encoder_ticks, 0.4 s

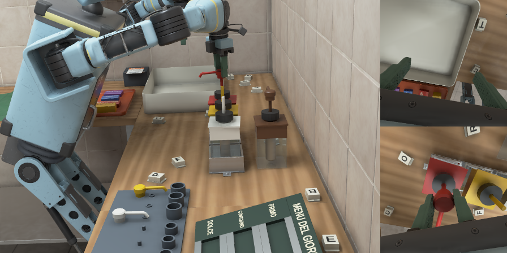R joints 132 10 -98 81 -74 87 -137, 522 -5 243, 3 0 -100, 44 -90 1, 32. L joints 123 78 -73 117 104 -112 41, 383 404 291, 0 0 -100, -2 -100 0, 110. Torso joints 423. Base. Camera 481 -1792 684, -4 94 -33, 100 2 -6
3555,2165,928,2965,1211,3038,487,32,3448,2936,1223,3378,3231,777,2515,110,423,0,0,2048

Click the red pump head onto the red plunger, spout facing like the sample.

3537,2165,919,2970,1196,3022,490,0,3447,2934,1222,3376,3230,777,2514,110,423,0,0,2048
